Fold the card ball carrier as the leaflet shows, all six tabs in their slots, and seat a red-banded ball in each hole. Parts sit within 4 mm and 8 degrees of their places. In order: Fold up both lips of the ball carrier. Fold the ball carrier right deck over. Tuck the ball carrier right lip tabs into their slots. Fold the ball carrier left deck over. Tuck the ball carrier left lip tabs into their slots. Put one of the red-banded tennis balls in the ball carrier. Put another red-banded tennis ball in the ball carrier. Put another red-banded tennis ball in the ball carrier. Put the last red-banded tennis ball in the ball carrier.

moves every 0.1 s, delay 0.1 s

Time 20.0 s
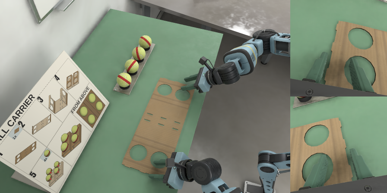C553 R543721434429564527536500593044e635692474 L506721335428564527535500594043e581698253

R500504500e499496502 L500504500
hold
R500501501500500500500 L500504500
hold
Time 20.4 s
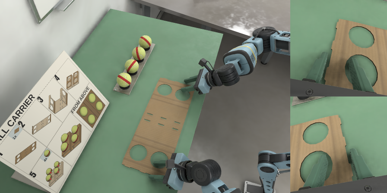C553 R543722433428564527535500594044e635691474 L506722335428564528535499594043e581699253

hold
R500501500500500500492 L500503500499500500493
R500502500500500500460 L500502500499500500460
R500502500500500500461 L500502499499500499462
hold
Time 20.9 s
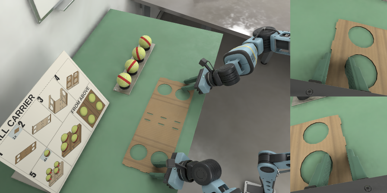C553 R543722434428564527536500593029e635691475 L506722335428564527535500594030e581699253

hold
hold
hold
R499499499504500498500 L500499500496500501500
R499495498508500496500e487494496 L500495500491500503500
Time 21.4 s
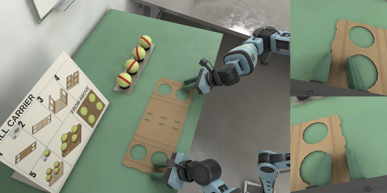C553 R543722434428564528536500593029e635691475 L506722335428564527535500594029e581699253

R498490497512500495500e481489493 L500490501487500504500
R498486497515500494500e477487490 L500486503485499506500e487490513
R498485496517500494500e475487487 L501484505483499507500e479476511
R498485494517500493500e473482487 L502484506483499507500e474464511
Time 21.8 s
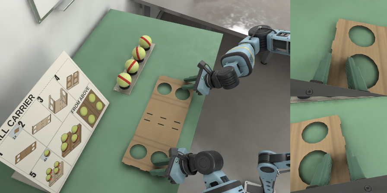C553 R543718433433563540535478591029e628687472 L506718335423563514535522591029e577696257

R498484492517500494500e471474486 L502484506483500506500e475461513
R497483492517500494500e470469485 L502484507483500506500e478464517
R496483490517500494500e471467482 L503484508483500506500e480468522
R496483489517499493500e471466478 L504483510483500506500e483472525
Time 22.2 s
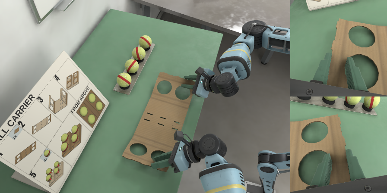C553 R542710430440555558531449580029e613673464 L507711338417555496530551580028e565678265

R495483487517499493500e473465475 L505483513483500506500e485475528
R495484486517499494500e475467472 L505484515483500506500e488479530
R496486486513499495500e481474475 L505487513486500505500e491483526
R497490489509500497500e487483481 L504491510491500504500e495489518
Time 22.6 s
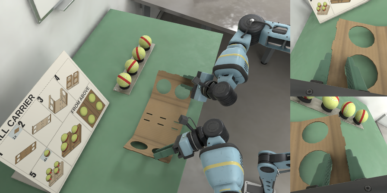C553 R540705426445545570525429566029e605663456 L509705342413546484525570566028e561670273

R498497495502500499500e495490493 L502498505498501501500e498494506
R500503500495499502500e502494504 L499503499505501499500e500495495
R502509506489499505500e508495514 L497509494511500496500e502495484
R503512508485499506500e511493519 L496512492514500495500e503493480
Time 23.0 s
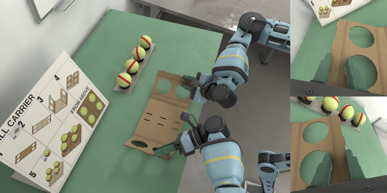C553 R540705426444546569526431567029e603657454 L508705342413546485525569568028e560666275

R503513508484500506500e513493520 L497514491516500494500e504494478
R503513508484500505500e513495519 L497514492516500494500e506500476
R502513507484500506500e515500520 L498514493516500494500e507505478
R502513506484500506500e516506520 L498514494516500494500e508507478
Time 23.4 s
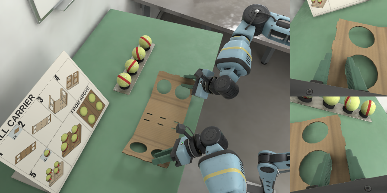C553 R541709430440555558530448580029e608655461 L507710339417555496530551580028e561665267

R502513505484500506500e518509521 L498514495515500494500
R502512504485500506500e517510518 L499513496515500494500
R501510503488500504500 L499510497512500496500
R500506502492500503500 L499507498508500497500
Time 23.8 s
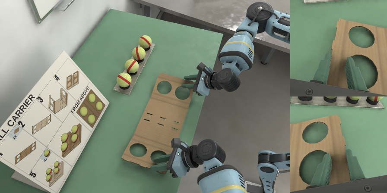C553 R543715433435562544534472590029e616658471 L506715336422561510533528590021e566668257

R500503500496500502500 L501504501504501498500
R500502498498500501517 L503503504502502499540
L499499499500500500540
L499500499500500500540
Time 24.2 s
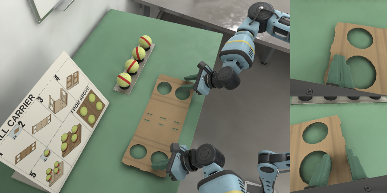C553 R543716432434562541534476591046e618659472 L506716336423563513534524591013e566669255

L499499500500500500533
hold
hold
L500500500
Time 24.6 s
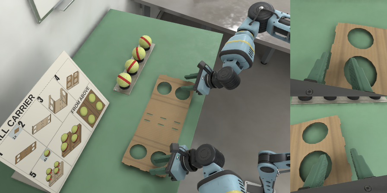C553 R543716433434562542534476591046e618659472 L506716336423563513534524591040e566669255

hold
hold
hold
R500499500
R500497500497500500500 L500498500502500499500
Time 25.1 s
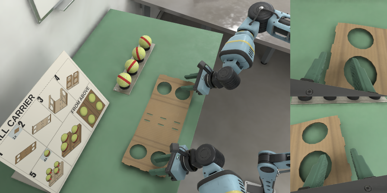C553 R543716433434562542534476591046e618659472 L506716336423563513534524591046e566669255

R500495500494500501497 L500495499505500497497
R500493502490500502500 L499493498509500495500
R500493502486499503500 L499493497512501493497
R501496503483499503500 L499496497514501491500
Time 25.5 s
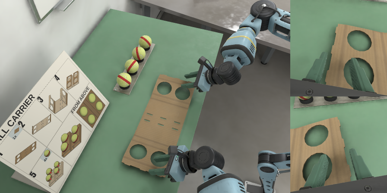C553 R543713433432566532534490593043e623659476 L506713335428566521536510593041e568668251

R501499504482499503497e523502516 L498499497516501490500
R500500504481499503500e524501516 L498500497517501490500
R501501504481499503500e525504515 L498500496516501490497
R501501504481499503500e525505514 L498501496516501490500
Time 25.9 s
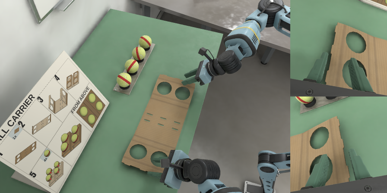C553 R543713434429569515533514593040e631660482 L505713334437569536537486592038e571668246

R501500504481499503497e523502512 L498500497517501490500
R500499504481499503500 L499501496516501489500
R500499504481499503500 L499500496516501490497
R501499504482499503500 L498499497516501491500
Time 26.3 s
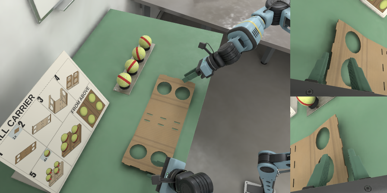C553 R543712436426567495531541586037e641661487 L504713333448567553533459585035e575668241

R501499504483499503500 L498499497514501491500e505497493
R501499503487500503500 L498499497511501493500
R500500502492500502497 L499499498507500496500
R500500501496500501500 L500501499503500498500
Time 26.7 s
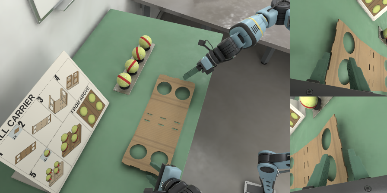C553 R544712438423560480528561574034e649663490 L504712331456561566528439575035e577668237

hold
hold
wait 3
R500501499 L500502501
R500503498 L501504502
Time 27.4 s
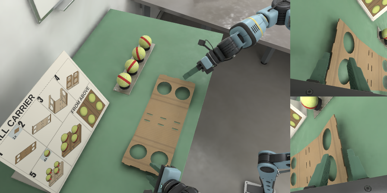C553 R544712438423560479528562573034e649664490 L504712331456561566528439574035e577668237

R499506496 L502506503
R498508495 L503508505
R498509494 L503510506
R498508494 L502509506
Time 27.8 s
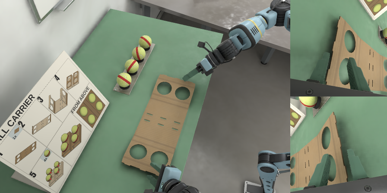C553 R543715436423560479528562574034e647666489 L504715333456561566528439574035e577670239

R498506496 L501506505
R499504497 L501505503
R500502499
hold
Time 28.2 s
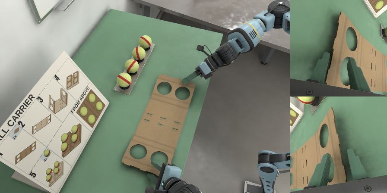C553 R542717434423560479528562573034e646667488 L505718335456561566528439574035e576671239

R500500500
R500500500500500500466 L500500500501500500465
hold
hold
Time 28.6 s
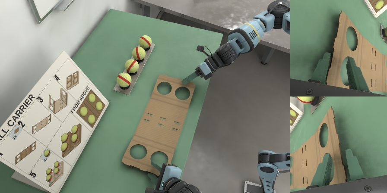C553 R543717434423560479528562573021e646667488 L505718335456560567528438574025e576671239

hold
hold
hold
L500501500499500500500
hold
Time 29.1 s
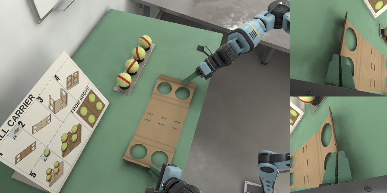C553 R543717434423560478527562573002e647667488 L505718335456560567527438573002e576671239

hold
R499496499503500498500 L500495501497500501500
R498491497507500497500e490489498 L501489504493500503500
R497485494511501495500e482484495 L502482508489500504500
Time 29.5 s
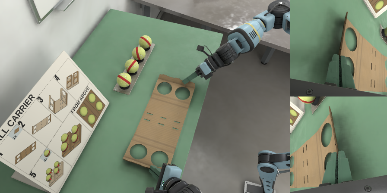C553 R542716434423561480528560575002e645665488 L505717335455561565528440575002e576670240

R496481490513501494500e477483492 L503478511487500505500
R495480486514500494500e473483489 L505478514486501505500
R494483484515500494500 L505480516485501505500
R493485482515500494500 L506484519485500505500
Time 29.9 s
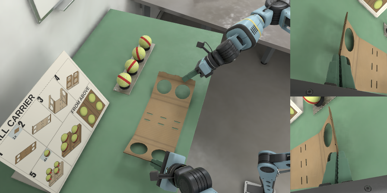C553 R541709431428569492532544584002e638659486 L506709338451569553531457585002e573665243

R492486479514500494500 L507486522485500505500
R491490477514500494500 L508490524486501505500e483487530
R490493476514500494500 L508493526486501505500
R490497475514500494500 L509497527486501505500
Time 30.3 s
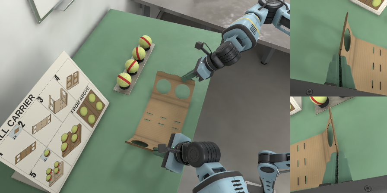C553 R539701424434575509535520592002e624652478 L509701344444575536534481592002e566660253

R490500475514500494500e465487464 L509499527486500505500
R490502475514500494500 L508502526486500505500
R491502477514500494500 L508503524486500505500
R493503481511500495500 L506504520489500504500
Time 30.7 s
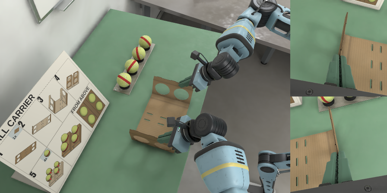C553 R535699415440576526536496593002e610647464 L513698354438576519534504594002e560655268

R496503488508500496500 L504503513492500503500
R499503498507500497500 L500503503493500502500
R503503507507500497500 L497503493492500502500
R506504516511500495500 L493504483488500504500
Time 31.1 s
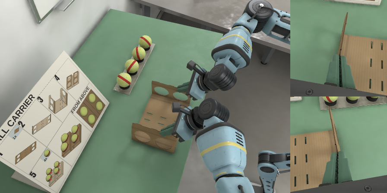C553 R533699410445575537535480592002e603645454 L514699359434575508534520592002e558653279

R508506521515501494500 L491506478485500505500e500493501
R509510523517501493500 L491510476483499506500e500493502
R509514524517501493500 L491514476482499506500
R508518522517501493500 L492518479482499506500
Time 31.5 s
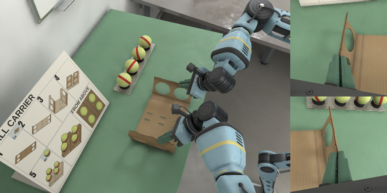C553 R537701419451569554532457584002e603643453 L511701350428569492531543584002e558651279

R507522519518501493500 L493521481482499506500
R506526516518501493500 L494524484482499506500
R505527513517501493500 L495526486483499506500
R504524509513501494500e491511483 L497522490486499504500
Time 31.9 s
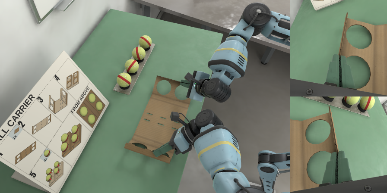C553 R539709427457559568527436572002e600646449 L508709343422558477527564572002e558653283

R503517505509501496500 L498516494491499503500
R502507502502501499500 L499507497498499500500
R501500501495501502500 L500500499505499498500
R500495500489501504500 L501495500511499495500
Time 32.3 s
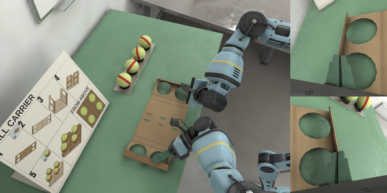C553 R540716429460551576524426563002e598650444 L507716340419551470524574563002e558657287

R500493499486501505500 L501493500514499494500
R499492499484501506500 L500492501515499494500
R499492499484501506500 L500492502516499494500
R499491498484501506500 L501491502517499494500e504495478
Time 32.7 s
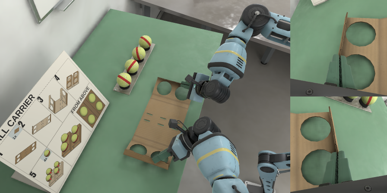C553 R540713429454564562530445578002e604647455 L507712340425563483529556578002e559656276

R499491498484501506500 L501491502516500494500
R499491498484500506500 L501491503516500494500
R499492498484500505500 L501492503516500494500
R499493498487501504500 L500493502513500495500
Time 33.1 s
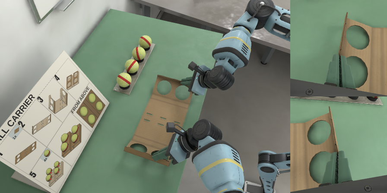C553 R540708428448572546533468589002e611646464 L508708341431572500533532589002e561655267

R500495499492501503500 L500495501508500497500
R500498500496501502500 L500497501504499499500
R499499500499500501540 L500498500501499500540
R500500500500500500540 L500500500500500500540
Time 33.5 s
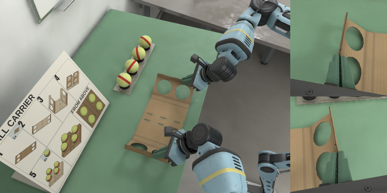C553 R540707427445575537535480592003e613647467 L508706342434575508534521592003e562655264

R500500500500501500535 L499500500500500500534
hold
L500500500
hold
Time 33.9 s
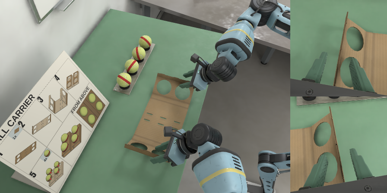C553 R540707427445575538535480591044e613647467 L508706342434575508534521592044e562655264

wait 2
R502497499 L503497499
R504494497 L506493499
R508489495 L510488500
R510487494499500499495 L513486501501500498490
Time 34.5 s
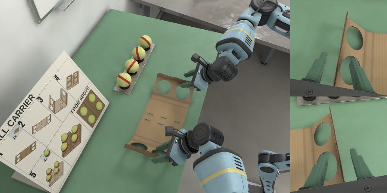C553 R541705426445575538535480591044e613646467 L509704342434575508534521592044e562654263

R510487496496499498500 L513487505503500495500
R507490500493499498488 L509491510504501492483
R503495506489498496500e515496515 L505497516506502488500e498494506
R500499510486497495489 L501501521508502485488
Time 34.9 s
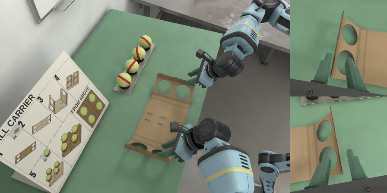C553 R545700425447579531534486593030e618643471 L514700345441580512537513592020e562651264

R499501513485497495500 L500503523509503483500
R499502514484498494491 L501504524509503483493
R498502514483498494500 L501508523509502483500
R498501513483497495491 L500511524509502484500
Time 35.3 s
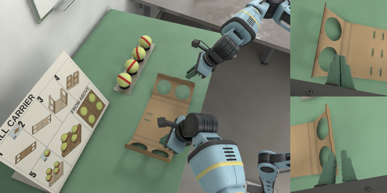C553 R545700430452587513530502595009e624645477 L515701353460589523541495591000e560652268

R498503511483497495500 L500515525509503484500
R497505509483497495500 L500518526509503484500
R494509506484497495500 L500520526509503484500
R492512503484497494500 L500520526509503484500
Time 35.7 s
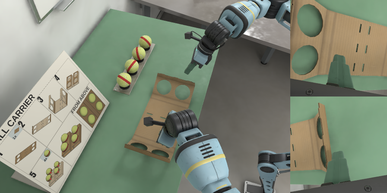C553 R543702435460590486527527593000e631651482 L515707366487592538539470587000e559661279

R492514500484497494500 L500519525509502483500
R491514500483498495500 L500519525508502484500
R491515500483498495500 L500518523507502486500
R491515500484497495500 L500517519506502488500
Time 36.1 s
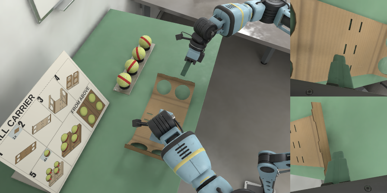C553 R540707436467588465526544586000e630656481 L515714375508587548534452581000e559667289

R492513499485497495500 L500516512505501492500
R493512499486498496500 L500514506503500496500
R495509499490499497500 L500510501
R497506500494499498500 L500505501
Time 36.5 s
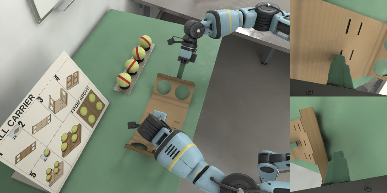C553 R536713436475579443527562574000e625665477 L514722381520582554528442577000e560672300

R498502500497499499500 L500504500
hold
hold
hold
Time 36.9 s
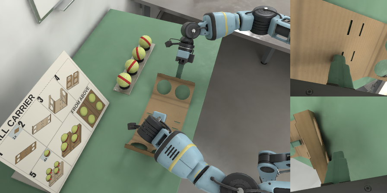C553 R535714436477577440527564572000e624666476 L514722381520582554528442577000e560672300

hold
hold
R499500501
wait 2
R499501500
hold
R499501500
R497501498 L500505500
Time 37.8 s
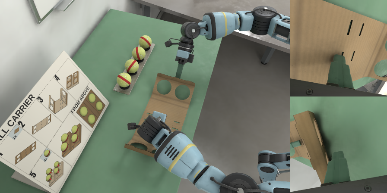C553 R535714436477577440527564572000e624666476 L514722381520582554528442577000e560672300

R494501494 L500507500
R491500489
R489499486500499500510e488496491 L500507500
R489496482500499500508
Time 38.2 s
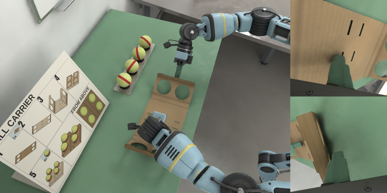C553 R532714432477577440527564572000e620666473 L514722381520581555528442576000e560672300

R490494480501500499531
R491498479504500499500
R491504479507500498540
R491508478509500497540
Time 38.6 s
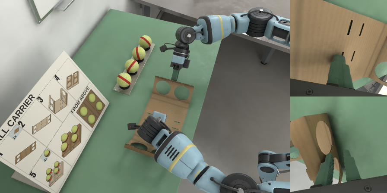C553 R529712425478578442527562573027e616664470 L514722381520581555528442576000e560672300

R491509478510500496540
R492509479509500496527
R492506480507500497514
R493506483505500498500
